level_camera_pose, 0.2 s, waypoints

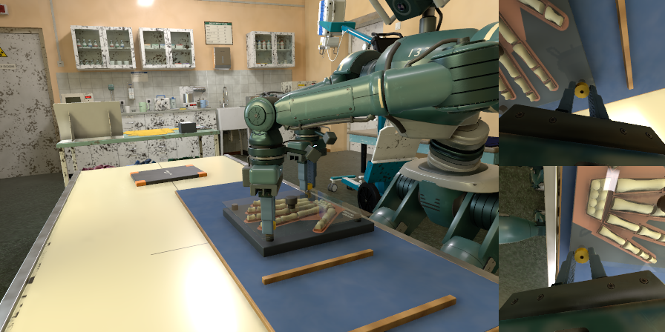R 147 238 858, 0 100 0, -73 0 -69, 25. L 27 240 594, 0 100 0, -19 0 -98, 24. Base. Camera 1034, -1 21 98, 100 4 0
R537560465500600500427500431025 L507560398500600500481500402024 B500500500

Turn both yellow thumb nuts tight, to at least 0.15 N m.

R537560465500600500435500424035 L507560398500600500492500400034
